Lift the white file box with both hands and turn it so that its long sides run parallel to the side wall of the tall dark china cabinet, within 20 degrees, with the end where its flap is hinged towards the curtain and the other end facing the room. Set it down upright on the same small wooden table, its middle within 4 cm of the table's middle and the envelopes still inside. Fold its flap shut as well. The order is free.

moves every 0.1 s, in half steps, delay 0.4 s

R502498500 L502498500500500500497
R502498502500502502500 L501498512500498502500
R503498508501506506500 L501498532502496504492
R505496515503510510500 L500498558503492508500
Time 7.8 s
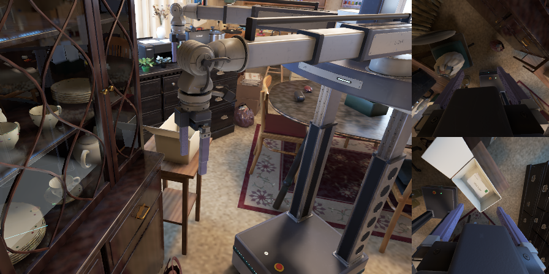C528 R473590615501600500451500587080e496528606 L495590395500600500451500587080e517528407

R506496523503514512496 L500496578505488513492
R505494527503516514500 L500496595507486515500
R505494531502518518500 L499494608508484517494
R507492531502518520500 L498494614508482517500
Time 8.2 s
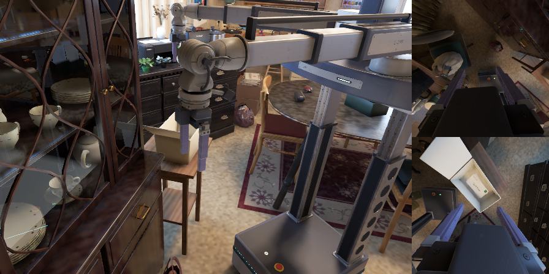C528 R473590616498600500453499588080e497528607 L495590399498600500449499586072e518528410

R507490533502520520496 L500492617508482517493
R507490531502520518500 L500490615508484517500
R507488531500520518500 L498490614510484517494
R507486533500518520500 L498488614510484517500
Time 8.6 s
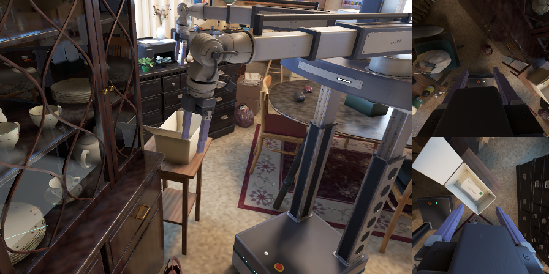C528 R474590623486599503466492594076e506527610 L494590422486599504440488579059e526527429

R507486533500518520497 L498486614512482517493
R509484531500520520500 L500486617512482517500
R509482529498520522500 L500484617512484517494
R509480529498518522500 L500484613512486515500
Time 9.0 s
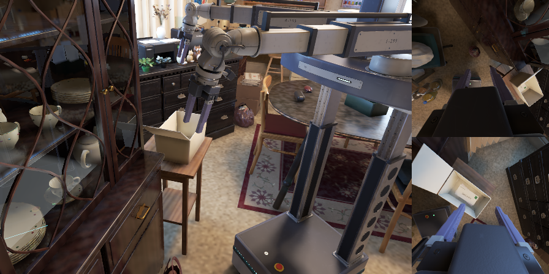C528 R475588628475597506478489597072e512527613 L494588442476597507434478572046e532527443

R509480531496518520496 L502482615514484516494
R509478531496518520500 L502480615514484516500
R509478531496518520500 L502478613514484516493
R511476531496518522500 L502478613514486516500
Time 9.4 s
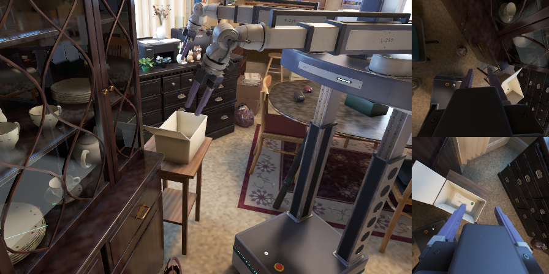C528 R476586635462592509493488599069e520528616 L493586466464593511429465562033e540528461

R511474529496516522497 L504478613514486516494
R513474530494516521500 L504476613516486516500
R513474528494516521500 L505474611516486516495
R513472528494516521500 L505472611516486516500
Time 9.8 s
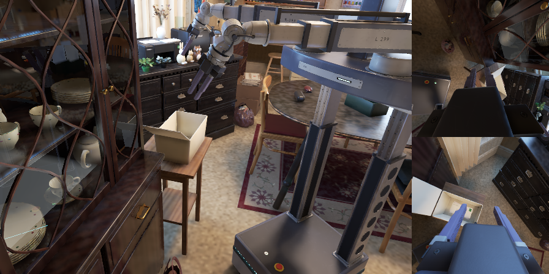C528 R478581642450586512509492599065e530527620 L493582492452586515427451548020e549527483

R513470528494516523497 L506472613516488516500
R513470528494514521500 L505474603517488514500
R514474524494512517500 L505476589515490512493
R510478517495508514500 L505480571513492509500
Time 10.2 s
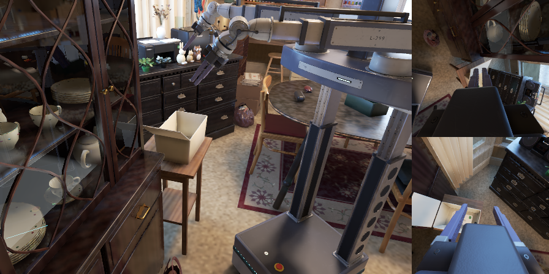C528 R480577648440579514519497598062e536527623 L494578512443580518428441537007e554527496

R507482511497506512500 L505484551509496507500
R506488505497504508500 L503488530506498505500
hold
hold
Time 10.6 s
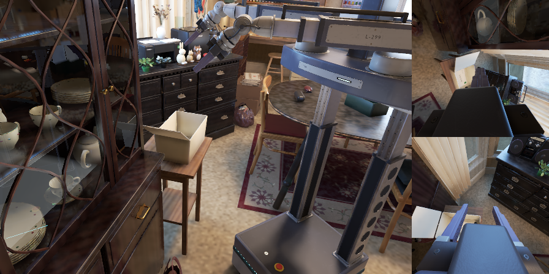C528 R482572653432571516528505596059e543527626 L494573532434573520432431525000e559527511

hold
L500498498
R500498498
L502500498
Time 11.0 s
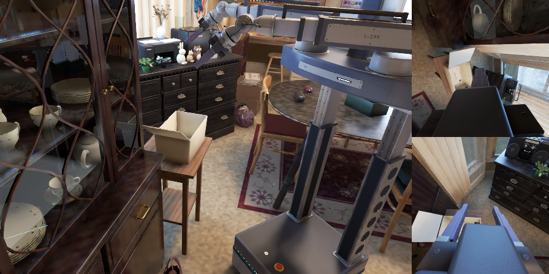C528 R483571655429569516530508595059e546527627 L495571538432570521433429521000e561527517

R500504498e500508500 L502506496e502508500
R500512498e500516498 L500512496e502516500
R500520498e500524498 L500520496e500524500
R500526496e500530498 L500526498e500530500
R500534496e500538498 L500534498e500538500
R500540496e500542498 L500542498e500542500
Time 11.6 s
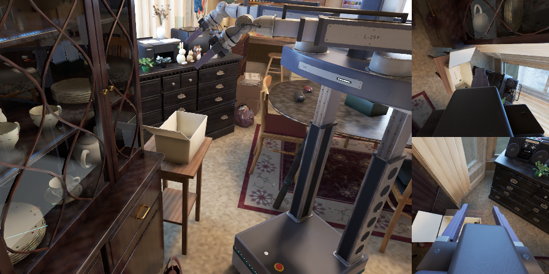C528 R483572655429569516530508595059e546528627 L495572538432570521433429521000e561528517

R500548498e498546500 L500548496e498546502
R500554498e496548502 L500554496e498548502
R502558498e494548501 L500560496e494548503
R502556498e496548500 L500558498e496548502
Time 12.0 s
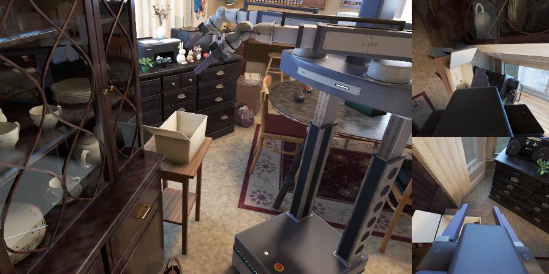C528 R483578655429569516530508595059e546533627 L495578538432570521433429521000e561533517

R500554496e498548500 L500554498e498548502
R500550496e498548500 L502550498e502548500
R500552498e498548500 L502552498e500548500
R502552498e500548500 L502552498e500548500
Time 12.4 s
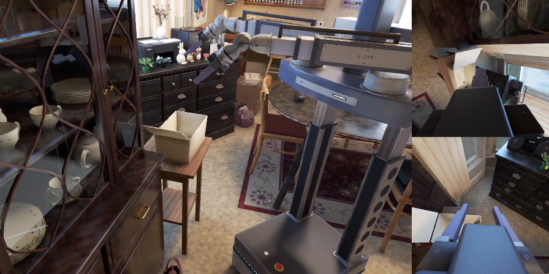C528 R483588655430570516530508595059e545543627 L495589538433571521432430522000e561543517

R502552498e500548500 L500552498e500548500
R500550496e500548498 L500552496e500548500
R500550498e498548500 L500552496e500548500
R500552498e498548500 L500552496e500548500
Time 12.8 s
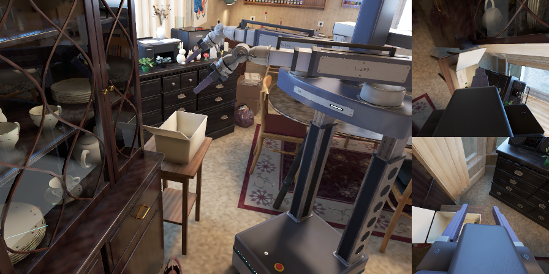C528 R483598655430570516530508595059e545553627 L495599538433571521432430522000e561553517

R502554498e498548500 L500554498e498548502
R500552498e498548500 L500554498e498548502
R500552496e498548500 L500554498e498548502
R500554498e498548500 L500554498e500548500
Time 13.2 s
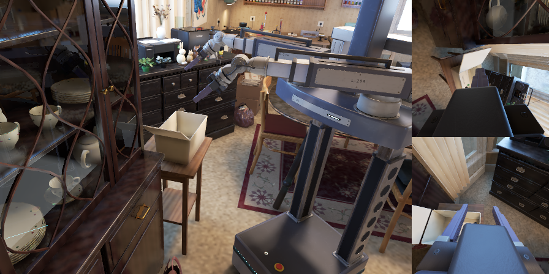C528 R483608655430570516530508595059e545563627 L495609538433571521432430522000e561563517

R500550498e500548500 L500550498e502548500
R500550498e500548500 L502550498e502548500
R502550496e500548498 L502552496e500548500
R502552498e498548500 L500552496e500548500
